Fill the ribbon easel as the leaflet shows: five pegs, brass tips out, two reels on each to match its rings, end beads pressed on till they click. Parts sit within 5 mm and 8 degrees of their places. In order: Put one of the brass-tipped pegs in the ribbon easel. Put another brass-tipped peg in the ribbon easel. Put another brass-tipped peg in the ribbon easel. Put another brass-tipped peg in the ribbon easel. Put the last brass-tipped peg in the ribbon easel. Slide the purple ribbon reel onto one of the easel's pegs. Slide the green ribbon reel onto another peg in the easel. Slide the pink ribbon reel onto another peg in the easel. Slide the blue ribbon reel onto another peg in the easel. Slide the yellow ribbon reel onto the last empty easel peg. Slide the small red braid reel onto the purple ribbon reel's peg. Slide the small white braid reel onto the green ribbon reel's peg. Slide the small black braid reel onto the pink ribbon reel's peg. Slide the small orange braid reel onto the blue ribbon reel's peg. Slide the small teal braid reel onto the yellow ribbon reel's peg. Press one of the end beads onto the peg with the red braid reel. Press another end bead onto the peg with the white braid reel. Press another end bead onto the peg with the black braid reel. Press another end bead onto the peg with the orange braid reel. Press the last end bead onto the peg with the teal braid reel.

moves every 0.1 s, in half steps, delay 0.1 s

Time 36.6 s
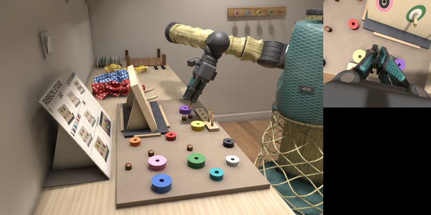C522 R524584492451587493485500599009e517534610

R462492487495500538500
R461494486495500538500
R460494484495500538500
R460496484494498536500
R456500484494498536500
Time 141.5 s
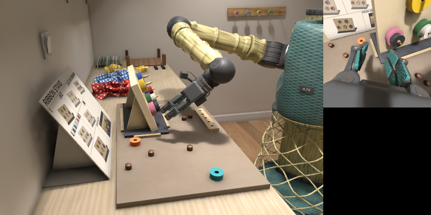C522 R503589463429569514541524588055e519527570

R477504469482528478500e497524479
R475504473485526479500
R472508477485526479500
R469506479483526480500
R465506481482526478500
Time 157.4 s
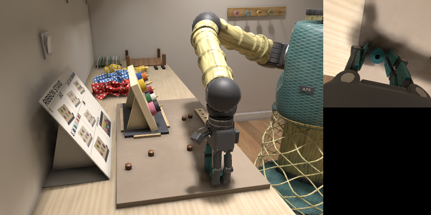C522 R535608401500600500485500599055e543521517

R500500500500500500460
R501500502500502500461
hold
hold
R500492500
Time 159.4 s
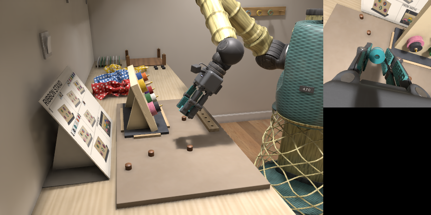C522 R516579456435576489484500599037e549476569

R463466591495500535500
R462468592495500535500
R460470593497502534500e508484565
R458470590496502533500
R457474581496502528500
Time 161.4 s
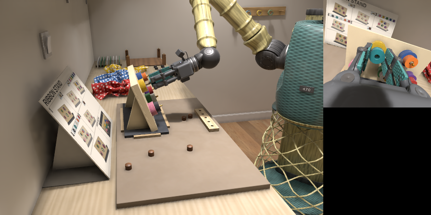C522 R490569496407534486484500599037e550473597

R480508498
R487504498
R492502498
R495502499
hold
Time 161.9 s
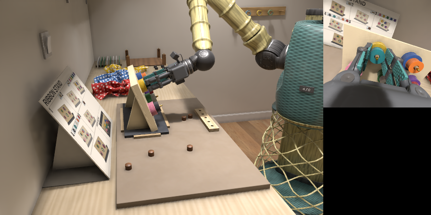C522 R486570495407534486484500599037e547475596

hold
R500500500500500500518
hold
hold
hold
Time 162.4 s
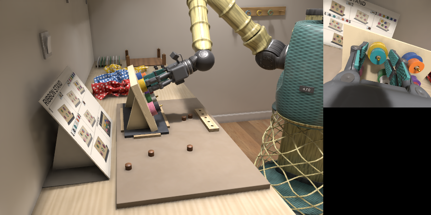C522 R486570495407534486484500599056e547475596

R510496501
R525490504501500497500
R544484495502500492500e514486508
R558482477502502480500
R551490453504502472500
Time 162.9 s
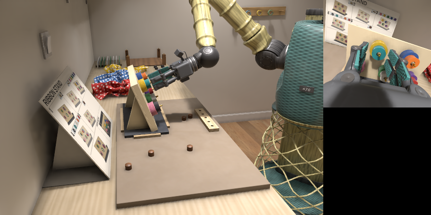C522 R494568494410541486485500599056e550472597

R531502431506500466500
R510514419506500464500
R501520418505500462500e486516448
R495520421505500462500e477526453
R491520426504500463500e473532454
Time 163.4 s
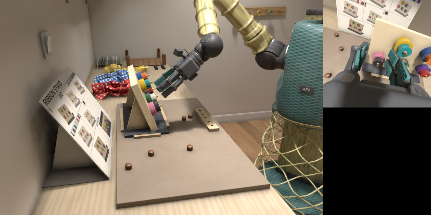C522 R498571476425566489485499599056e551472586

R488522428505500465500e469536451
R484526430505498465500e466544450
R483528431504498463500e464552447
R483530431504500463500e465558444
R483532431505500465500e466564439
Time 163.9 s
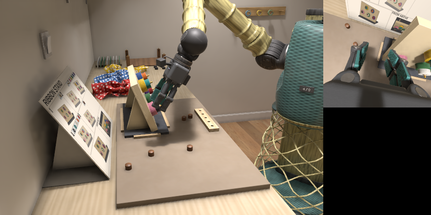C522 R494578454455589494485500599056e541486568

R482536434505500465500e466568434
R482542434505500465500e470574429
R480548435505500465500e475580422
R483556440504500467500e478584427
R486558453504500472500
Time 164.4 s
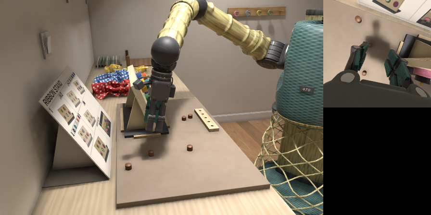C522 R489588438484599498485499599056e534502552

R489552469503500477500
R495540484501500486500
R500524496500500493500
hold
hold
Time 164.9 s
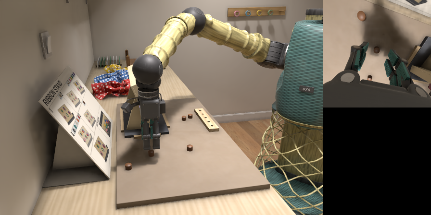C522 R487599432500600501485499599056e532517540

hold
hold
hold
R499516498497500499479
R499532498
R500540500500498500500e492522498
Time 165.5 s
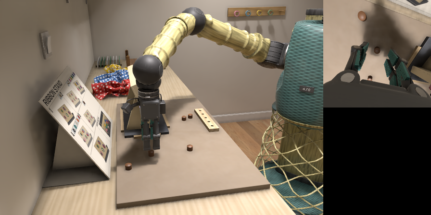C522 R487601432500600499485501599039e531518541

R502536499
R503526501
R500516500
R500508500
hold
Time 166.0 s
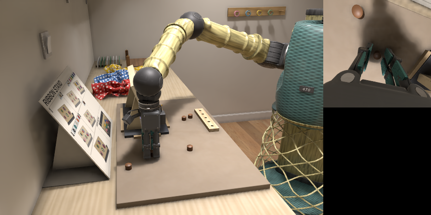C522 R487609432500600500484500599035e530521540

hold
hold
R502498499500500500466
hold
hold
hold
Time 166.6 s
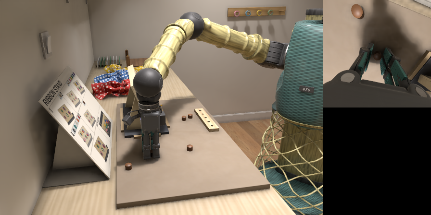C522 R487609432500600500484500599016e530521540

hold
hold
R501492502
R505480504499500503500
R516466516498500508500
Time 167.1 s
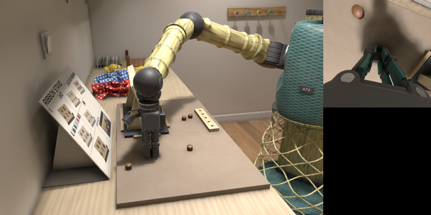C522 R487608432500600500484500599016e530521540

R532458534498500513500e503444552
R544458555497500518500e505430571
R550460568497500523500e512420583
R551464579496500525500e518420585
R548466585497500527500e522422585
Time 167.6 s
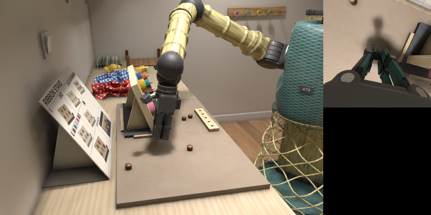C522 R498597448480598496484501599016e533500560

R543470588497500527500e527428581
R538474591497502527500e531432577
R533476595497502530500e534438577
R529476597498500532500e535444575
R525478597498500532500e536452572
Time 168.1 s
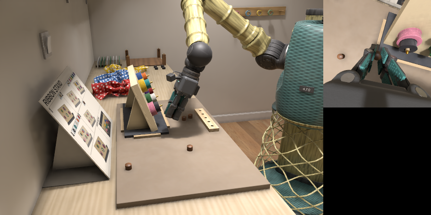C522 R509590473454588492484501599016e541483583

R520480597498502532500e533458571
R515480600496502533500e530468571
R509482602496502533500e525476574
R502484601496502533500e520488574
R496486603497502534500e515496577
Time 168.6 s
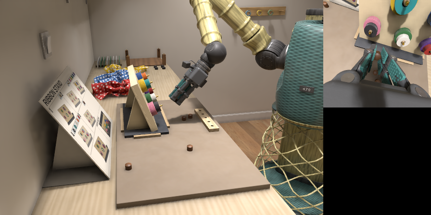C522 R512586500430571488484501599016e548475604

R491486603498502532500e511506577
R486488601498502532500e508514581
R477490602498502532500
R469494600498502532500
R462498590497502527500
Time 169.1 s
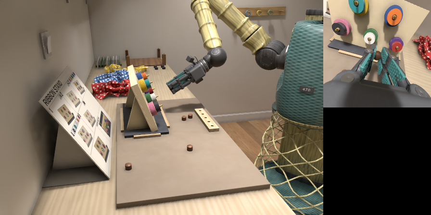C522 R508583527413548485483500599016e551480629

R455502573497504523500e501526557
R453504551500504519500e498516529
R461506525501502513500e492512507
R475506508500502507500e492510498
R488504503e495504496
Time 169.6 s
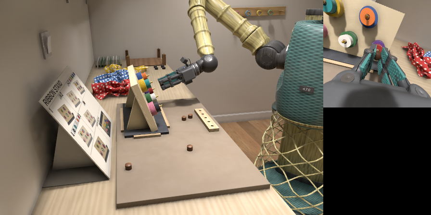C522 R498585538407535485484500599015e550486637

R497500502
R500496500501500502500
R500498500
hold
R497504499501500497500
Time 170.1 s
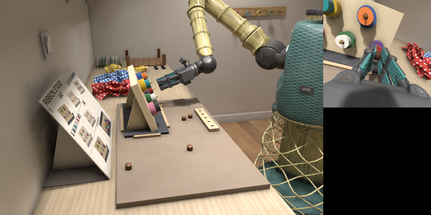C522 R498585539407534486484499599015e550486637

R495510496500500493500
R490514494500500493500
R484512496
R485508498
R489504497
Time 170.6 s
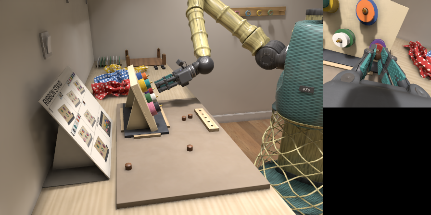C522 R494588538409538486485500599015e549487636

R495502499
R495502499
R495502499
R495502499
hold
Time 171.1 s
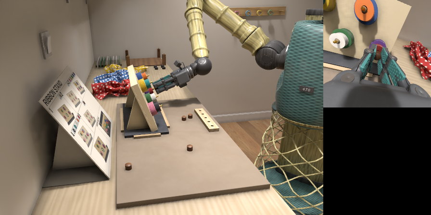C522 R493589537409538486484500599015e548488636

hold
R500498500
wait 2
R489502497
R481506495
R486506496
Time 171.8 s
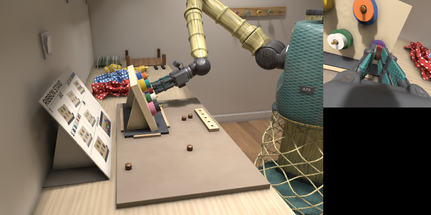C522 R491589537409538486485500599015e547488636

hold
R495504499
R500502500
R500502500502500499500
hold
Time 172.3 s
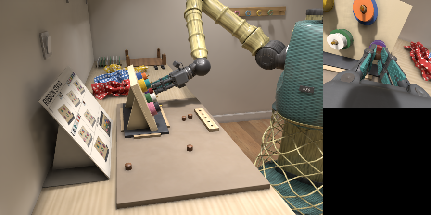C522 R491589537408538486485500599015e547488636

hold
R500502500500500500519
hold
hold
hold
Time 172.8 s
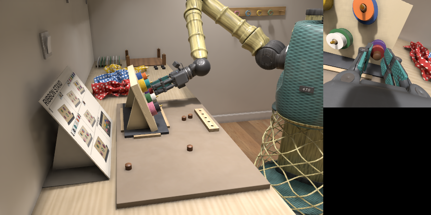C522 R491589537408538486485499599035e547488635

R504498500
R519492500
R535488496500500496500
R544486469502500487500
R548488437504500479500
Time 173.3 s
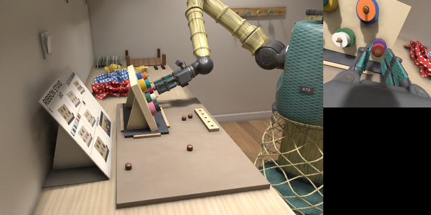C522 R497587535410542486485500599035e549485634

R543494412505500474500
R536500400507500468500
R530504394506500464500
R529504392505500462500
R526504391505500462500
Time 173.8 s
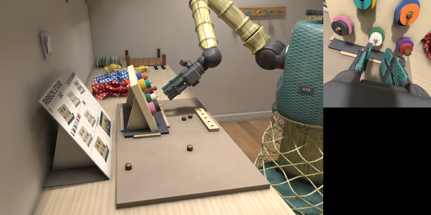C522 R507587509426566490485499599035e549475609

R525504392504498460500e493494421
R522506392504498460500e484508426
R520508393503498461500e477520425
R520510393504500460500e471530424
R518510394504500460500e469540423
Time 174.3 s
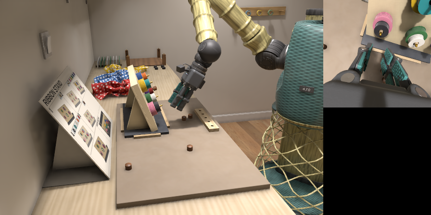C522 R513589483451587493485499599035e547476591

R517512392504500463500e467548420
R517514392504500463500e466554415
R517518392504498463500e469558412
R517522395503498466500e475562410
R516526405503500470500e480562414
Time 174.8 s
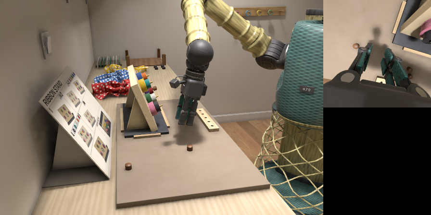C522 R518592455483599498484499599035e539488568

R513528420502500476500e485556428
R508526447500500484500e489542451
R503522470499500491500e493528472
R500512488e495514491
R501504497
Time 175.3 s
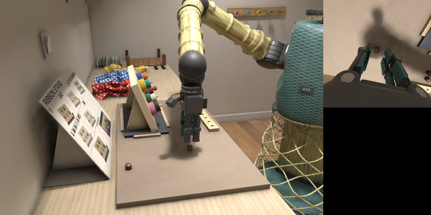C522 R520599439500600500485500599035e536500551

hold
hold
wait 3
R498500501
hold
hold
